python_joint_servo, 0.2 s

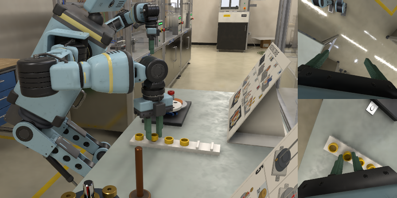R joints 114 98 -81 117 -89 89 -97, 364 -512 34, 1 0 -100, 90 44 1, 26. L joints 151 59 -94 123 -68 99 -114, 406 260 176, 0 1 -100, 0 100 1, 110. Torso joints 305. Base. Camera 310 -1318 422, 5 95 -32, 100 -5 -1
right.servo_j([1.995, 1.715, -1.416, 2.050, -1.553, 1.549, -1.685])
right.gripper.move(0.026)
left.servo_j([2.633, 1.032, -1.639, 2.155, -1.180, 1.727, -1.997])
left.gripper.move(0.110)
torso.move(0.305)
base.move(0.000, 0.000, 0.000)

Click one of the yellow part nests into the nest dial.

right.servo_j([2.028, 1.706, -1.337, 2.046, -1.507, 1.650, -1.686])
right.gripper.move(0.016)
